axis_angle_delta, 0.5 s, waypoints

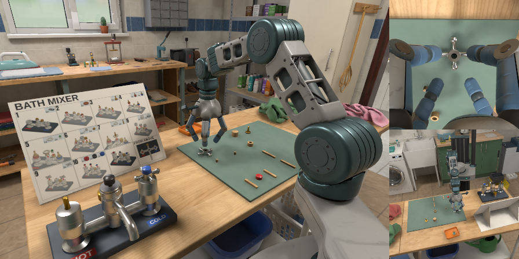R 671 35 80, 0 0 -100, 90 -43 0, 54, tips 0 -37 157, 37 0 157, 0 37 157, -37 0 157. Base. Camera -80 326 478, 87 -28 -41, -30 -95 2

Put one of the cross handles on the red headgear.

position: 0.0 0.0 -5.0; rotation: -0.33 -0.01 0.95 0.7; gripper: 4.3; thumb: 0.0 0.7 -0.2; index: -1.0 0.0 -0.2; middle: 0.0 -1.0 -0.2; ring: 1.0 0.0 -0.2
